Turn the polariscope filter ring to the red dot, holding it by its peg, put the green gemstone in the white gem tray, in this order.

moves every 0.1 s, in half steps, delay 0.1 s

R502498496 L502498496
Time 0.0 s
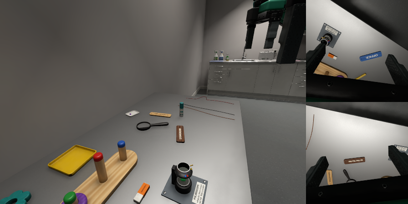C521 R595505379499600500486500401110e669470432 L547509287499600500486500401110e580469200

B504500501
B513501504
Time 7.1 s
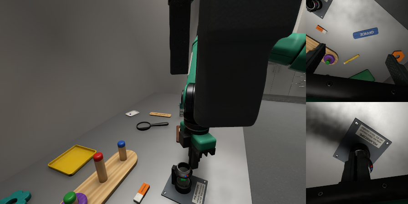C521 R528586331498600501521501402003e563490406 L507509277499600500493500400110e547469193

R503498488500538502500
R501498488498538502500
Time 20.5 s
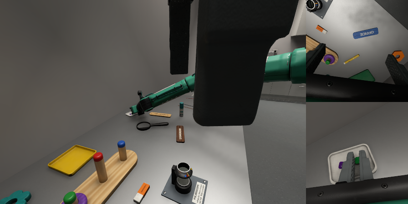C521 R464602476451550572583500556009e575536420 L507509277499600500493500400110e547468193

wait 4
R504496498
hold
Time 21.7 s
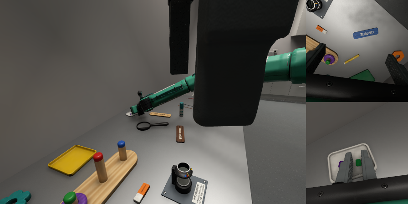C521 R464602476452550572583500556016e575536420 L507509277499600500493500400110e547468193

R502490496
R504484496
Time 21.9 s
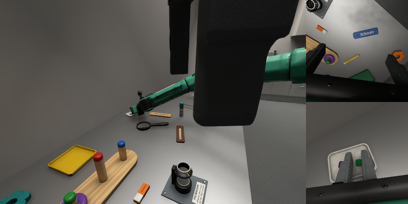C521 R464602476452550572583500556016e575536420 L507509277499600500493500400110e547468193

R507472493498500500500
R509456489496500498500
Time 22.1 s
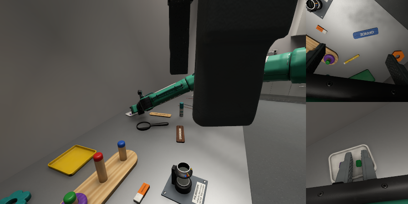C521 R464600476452550572583500556016e576536421 L507509277500600500493500400110e547468193

R514442482495500495500
R517434474491500493500
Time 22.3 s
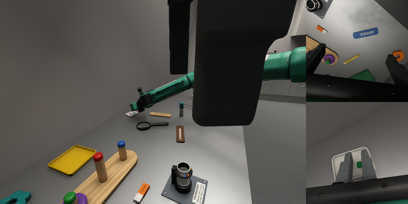C521 R465595475452552571583500556016e578533423 L507509277500600500493500400110e547468193

R519434472489500493500
R517440474489500493500e516462514
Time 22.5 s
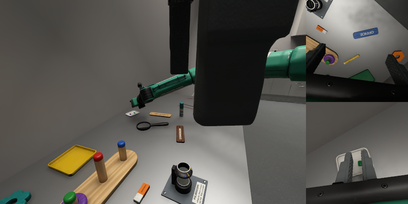C521 R467588472454556569583500556016e581529426 L507509277500600500493500400110e547468193

R514454480491500495500
R508470487495500495500
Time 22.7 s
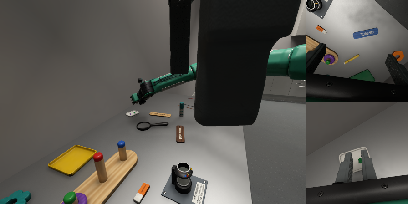C521 R469582469455560566583500556016e583524428 L507509277499600500493500400110e547468193

R505484493
hold
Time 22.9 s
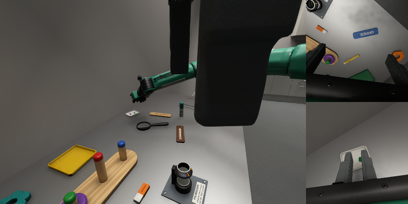C521 R469580468456561565583500556016e584522429 L507509277499600500494500400110e547468193

hold
hold
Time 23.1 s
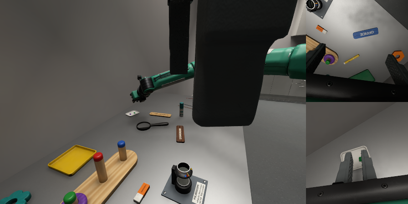C521 R469579468456562565583500556016e585522429 L507509277500600500493500400110e547468193

hold
hold
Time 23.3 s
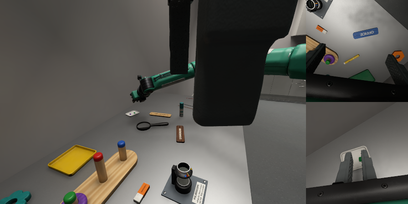C521 R470579468456562565583500556016e585522429 L507509277499600500493500400110e547468193

hold
hold
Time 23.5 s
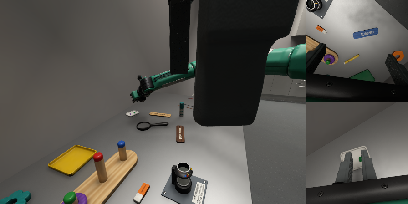C521 R470579468456562565583500556016e585522429 L507509277499600500493500400110e547468193

hold
hold
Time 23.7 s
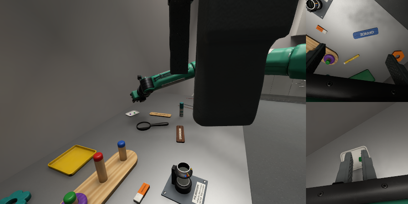C521 R470579468456562565583500556016e585522429 L507509277499600500493500400110e547468193

done
